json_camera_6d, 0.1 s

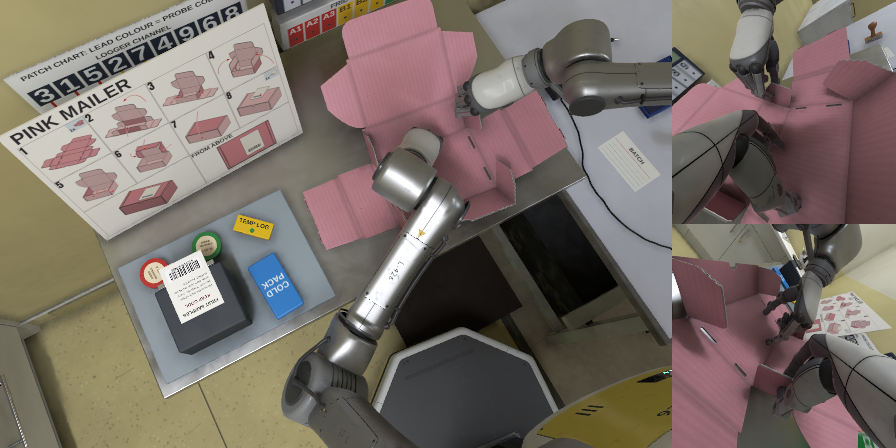R 249 -222 1024, -20 -5 98, -91 37 -17, 0, tips 18 42 122, 20 56 123, 7 48 68, -11 45 61. L 157 -100 1026, 0 27 96, -40 88 -25, 46, tips 12 -7 133, 17 -93 135, 7 -47 80, -11 -43 71. Base. Camera 975, 0 -28 -96
{"right": {"position": [0.249, -0.222, 1.024], "rotation": [0.356, 0.927, 0.119, -0.912, 0.372, -0.173], "gripper": 0.000, "thumb": [0.018, 0.042, 0.122], "index": [0.020, 0.056, 0.123], "middle": [0.007, 0.048, 0.068], "ring": [-0.011, 0.045, 0.061]}, "left": {"position": [0.157, -0.100, 1.026], "rotation": [0.915, 0.387, -0.113, -0.403, 0.880, -0.249], "gripper": 0.046, "thumb": [0.012, -0.007, 0.133], "index": [0.017, -0.093, 0.135], "middle": [0.007, -0.047, 0.080], "ring": [-0.011, -0.043, 0.071]}, "base": [0.000, 0.000, 0.000]}

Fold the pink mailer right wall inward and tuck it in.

{"right": {"position": [0.253, -0.212, 1.019], "rotation": [0.325, 0.899, 0.293, -0.906, 0.385, -0.175], "gripper": 0.000, "thumb": [0.020, 0.061, 0.113], "index": [0.023, 0.039, 0.112], "middle": [0.007, 0.048, 0.068], "ring": [-0.011, 0.046, 0.060]}, "left": {"position": [0.155, -0.095, 1.038], "rotation": [0.915, 0.388, -0.113, -0.404, 0.878, -0.255], "gripper": 0.031, "thumb": [0.013, -0.012, 0.134], "index": [0.018, -0.089, 0.135], "middle": [0.007, -0.047, 0.081], "ring": [-0.011, -0.044, 0.072]}, "base": [0.000, 0.000, 0.000]}
